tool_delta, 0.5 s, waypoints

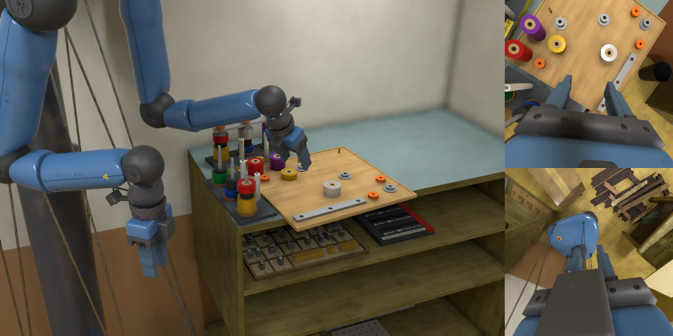R -203 684 915, 0 100 0, -35 0 -94, 30. L 108 668 1352, 31 88 36, 75 1 -66, 61. Base. Camera 808, -1 46 89, 100 1 0

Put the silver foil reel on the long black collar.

R500500500 L559551614503501494500 B500500500
